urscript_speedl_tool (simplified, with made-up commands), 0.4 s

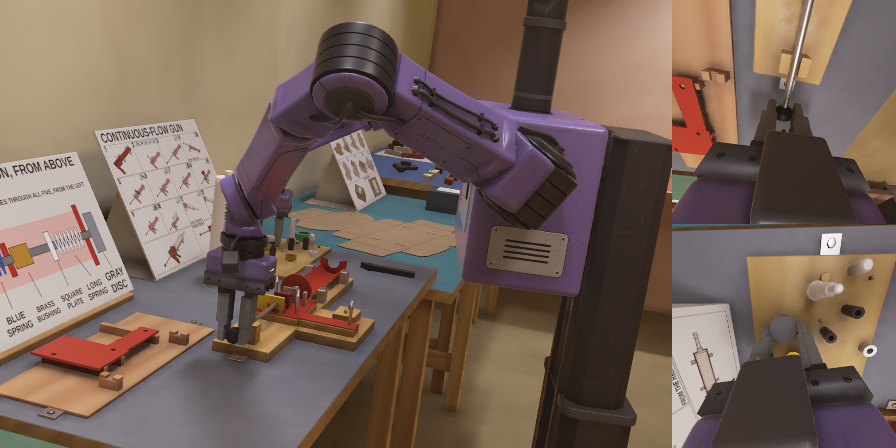R -104 470 1945, 3 97 24, 99 0 -12, 36. L -101 446 1225, -1 100 0, 96 0 -28, 23. Base. Camera 492, 2 21 98, 99 -12 0

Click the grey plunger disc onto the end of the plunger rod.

right: speedl(in_tool([-0.055, 0.030, -0.099, 0.02, -0.27, 0.03]), a=5)
right: rq_move(254)
left: speedl(in_tool([0.000, 0.000, 0.000, 0.00, 0.00, 0.00]), a=5)
left: rq_move(255)
set_base([0.000, 0.000, 0.000])
